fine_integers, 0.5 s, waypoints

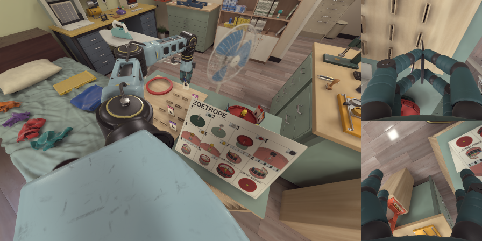R 418 -215 355, 0 0 -100, 0 100 0, 112, tips 19 -66 131, 19 66 131, -19 66 131, -19 -66 131. L 451 591 165, 0 1 -100, 75 66 1, 0, tips 18 8 130, 19 -6 131, -19 -6 131, -19 8 131. Base. Head 59 54. Camera 91 64 624, 30 50 -81, 85 -52 0
41808,-21457,35541,3,-31392,47,11170,1858,-6585,13116,1857,6570,13121,-1857,6570,13121,-1857,-6570,13121,45056,59135,16488,-13004,-28589,-124,0,1838,845,12979,1857,-560,13072,-1857,-625,13060,-1857,782,13069,0,0,0,10233,9422

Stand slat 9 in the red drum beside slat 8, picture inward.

41798,-21478,35544,5,-31397,13,11170,1858,-6583,13117,1857,6567,13123,-1857,6567,13122,-1857,-6567,13122,54432,43489,21007,-3160,-31215,-40,21,1839,-557,12291,1857,1849,11538,-1857,1702,11615,-1857,-1633,11626,15,-8,4,10212,9413
